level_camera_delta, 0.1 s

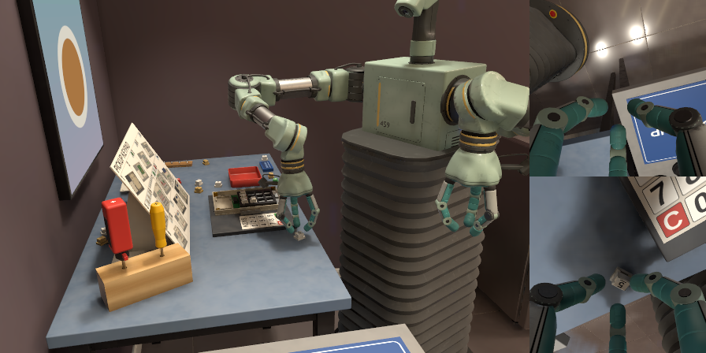R 69 546 1075, 7 99 -10, 82 0 57, 31, tips 0 -23 147, 20 12 147, -21 12 146. L 366 398 767, 0 100 0, 40 0 -92, 25, tips 0 20 147, 18 -10 147, -18 -10 147. Base. Camera 1446, -1 35 94, 100 4 0

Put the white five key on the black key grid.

R500517500500500500501t500500500i500500500m500500500 L500500500500500500499t500500500i500500500m501500500 B500500500
